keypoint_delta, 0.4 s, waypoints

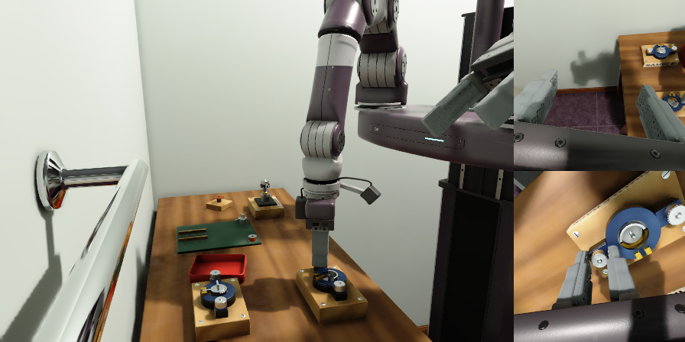R 112 338 661, 0 100 0, -20 0 -98, 23. L 222 51 418, -75 63 -19, -6 22 97, 94. Base. Camera 401, -1 25 97, 100 2 0

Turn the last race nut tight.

R500501499462500489540500513 L500500501500499500500499500 B500500500
